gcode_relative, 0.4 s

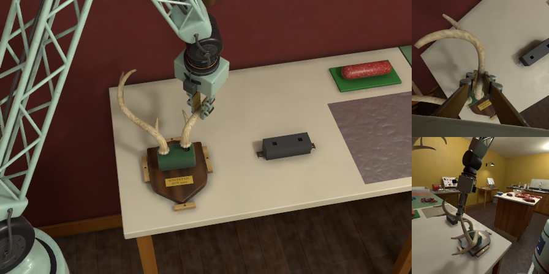R 633 287 177, 7 25 -97, 50 -85 -18, 19. Camera 188 -734 1312, 27 60 -75, 90 -43 -2

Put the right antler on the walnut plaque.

G91 G1 X0.3 Y0.0 Z-9.5 A-0.1 B-0.4 C0.1 S0.3
